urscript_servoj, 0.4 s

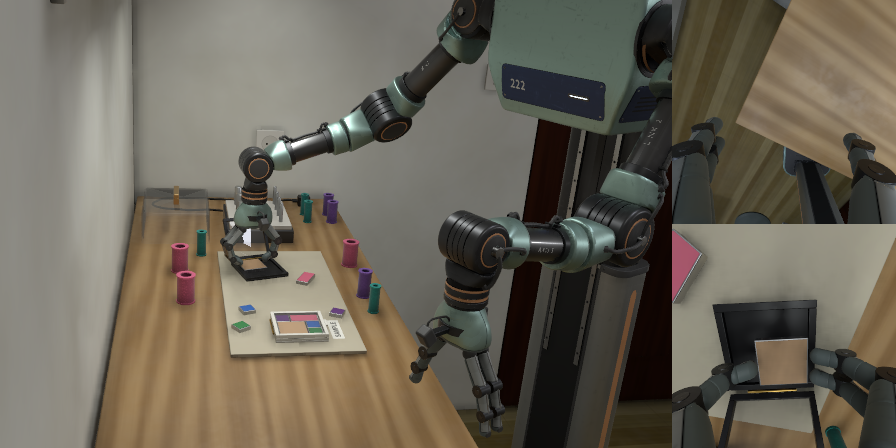R joints 5 40 60 42 -72 -11, 395 -560 31, 1 0 -100, 99 -16 0, 51, tips 0 -35 133, 12 33 133, -12 33 133. L joints 24 0 77 0 -101 90, 544 237 144, 0 0 -100, 0 -100 0, 126, tips 0 75 145, 12 -74 147, -12 -74 147. Torso joints 879. Base. Camera 1273 877 717, -58 -75 -33, -80 59 7
servoj([0.0897, 0.6898, 1.0446, 0.7315, -1.2500, -0.1862]) # right
rq_move(152) # right
set_thumb([0.000, -0.035, 0.133]) # right
set_index([0.012, 0.033, 0.133]) # right
set_middle([-0.012, 0.033, 0.133]) # right
servoj([0.4153, 0.0006, 1.3510, -0.0001, -1.7661, 1.5726]) # left
rq_move(0) # left
set_thumb([0.000, 0.075, 0.145]) # left
set_index([0.012, -0.074, 0.147]) # left
set_middle([-0.012, -0.074, 0.147]) # left
set_torso([0.879])
set_base([0.000, 0.000, 0.0000])

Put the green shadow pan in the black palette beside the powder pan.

servoj([0.1500, 0.5903, 1.1784, 0.5961, -1.3897, -0.1227]) # right
rq_move(149) # right
set_index([0.012, 0.034, 0.134]) # right
set_middle([-0.012, 0.034, 0.134]) # right
servoj([0.4167, 0.0013, 1.3480, 0.0009, -1.7649, 1.5725]) # left
set_base([0.000, 0.000, 0.0002])
